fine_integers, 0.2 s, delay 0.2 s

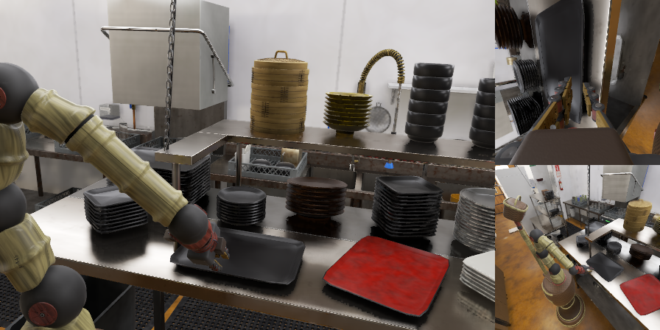R 274 -313 93, 71 -13 -69, -68 9 -72, 22. Camera -683 -453 643, 96 7 -28, 9 -100 4
27373,-31341,9252,-16366,18954,-8312,2185

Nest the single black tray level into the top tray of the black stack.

27056,-31695,9113,-15857,19335,-8378,2186
